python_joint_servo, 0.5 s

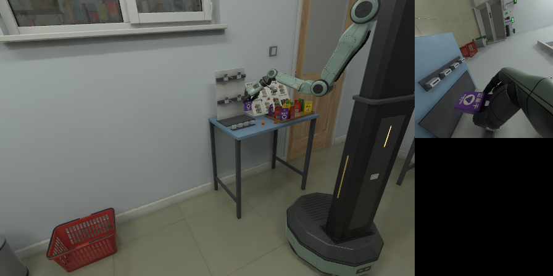R joints -28 16 89 30 -63 -91, 607 379 179, 61 14 -78, -22 98 0, 34, tips 20 20 149, 20 92 150, 8 54 76, -13 51 67. Torso joints 783. Base. Camera -875 985 622, 89 -16 -43, -21 -98 -8
arm.servo_j([-0.492, 0.280, 1.557, 0.528, -1.101, -1.592])
arm.gripper.move(0.034)
arm.move_thumb(0.020, 0.020, 0.149)
arm.move_index(0.020, 0.092, 0.150)
arm.move_middle(0.008, 0.054, 0.076)
arm.move_ring(-0.013, 0.051, 0.067)
torso.move(0.783)
base.move(0.000, 0.000, 0.000)

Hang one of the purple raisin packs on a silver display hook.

arm.servo_j([-0.470, 0.387, 1.400, 0.559, -1.084, -1.653])
arm.gripper.move(0.018)
arm.move_thumb(0.020, 0.031, 0.148)
arm.move_index(0.021, 0.082, 0.149)
arm.move_ring(-0.013, 0.051, 0.068)
